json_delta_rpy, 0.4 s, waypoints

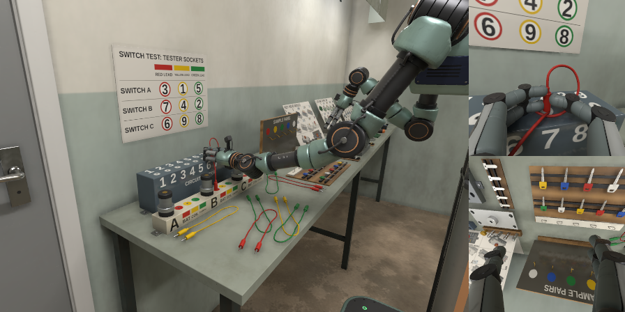R 423 -294 224, 42 -15 -89, -5 98 -19, 126, tips 0 -75 146, 12 74 147, -12 74 147. L 731 243 148, 98 -22 4, -22 -98 1, 4, tips 0 12 129, 12 -7 131, -12 -11 130. Base. Camera 42 1017 420, 57 -78 -28, -81 -59 1

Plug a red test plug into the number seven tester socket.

{"right": {"position": {"x": 5.2, "y": 0.7, "z": -1.6}, "rotation": {"roll": 0.0, "pitch": 0.3, "yaw": 0.0}}, "left": {"position": {"x": -0.5, "y": 0.7, "z": -2.4}, "rotation": {"roll": -0.1, "pitch": 1.9, "yaw": 0.3}, "grip": 0.00, "thumb": {"thumb_x": 0.0, "thumb_y": -7.2, "thumb_z": -2.8}, "index": {"index_x": 0.0, "index_y": 7.0, "index_z": -3.9}, "middle": {"middle_x": 0.0, "middle_y": 6.9, "middle_z": -2.5}}, "base": {"forward": 0.2, "left": -0.1, "turn_left": 0.0}}
